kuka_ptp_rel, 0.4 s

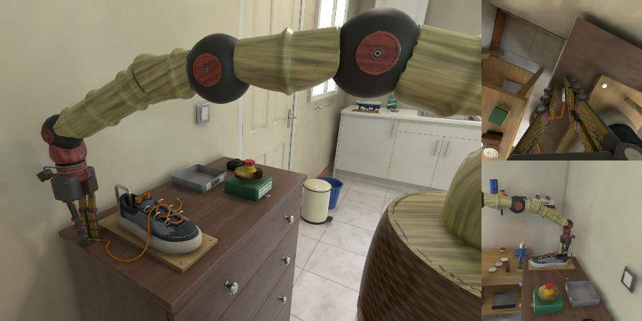R joints 8 74 10 30 0 65 167, 863 -108 20, -1 0 -100, 9 -100 0, 15. Torso joints 419. Base. Camera 354 389 440, 18 -92 -33, -98 -20 1

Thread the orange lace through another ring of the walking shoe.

PTP_REL {A1 0.00, A2 -0.19, A3 -0.14, A4 0.03, A5 -0.04, A6 0.34, A7 -2.97}
GRIP(16.0)
